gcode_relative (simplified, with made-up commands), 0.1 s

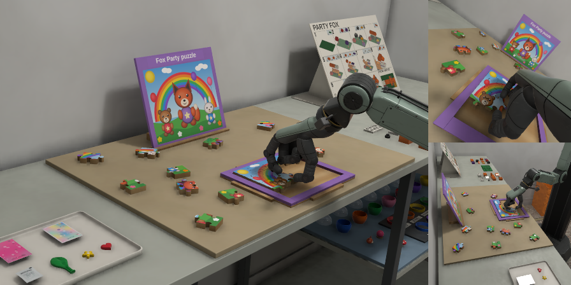R 605 -69 27, 5 6 -100, 87 -49 1, 21, tips 22 28 130, 23 82 131, 8 54 77, -13 51 67. Base. Camera 475 1242 585, 21 -91 -35, -97 -25 6

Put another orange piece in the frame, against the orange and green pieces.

G91 G1 X0.0 Y0.0 Z1.1 A0.0 B0.0 C0.0 S21.4
M100 (thumb) -1.0 -1.0 0.0
M100 (index) 0.0 2.0 0.0
